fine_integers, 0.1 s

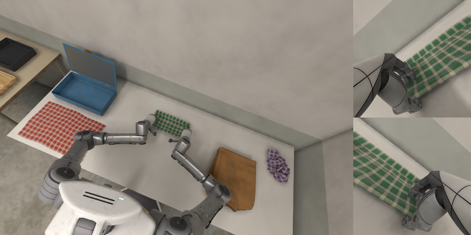R 650 -140 820, 12 0 -99, 99 0 12, 47, tips 13 19 134, 25 82 136, 7 83 135, -11 84 131. L 651 106 820, 12 0 -99, -99 0 -12, 47, tips 13 -19 134, 25 -82 135, 6 -83 135, -12 -83 132. Base. Camera 142 -114 1982, 48 6 -87, 36 -92 14
64997,-13968,82001,21591,21573,1334,4696,1343,1935,13424,2479,8242,13562,659,8259,13513,-1129,8352,13146,65058,10584,82011,-21578,21551,-1340,4739,1340,-1913,13423,2513,-8247,13532,623,-8297,13524,-1162,-8341,13155,0,0,0

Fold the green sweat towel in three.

64983,-13956,81774,21587,21579,1338,4715,1322,1909,13430,2480,8220,13559,664,8317,13518,-1133,8360,13143,65038,10598,81704,-21584,21546,-1340,4699,1324,-1920,13427,2514,-8226,13531,625,-8300,13527,-1164,-8324,13153,-6,5,0
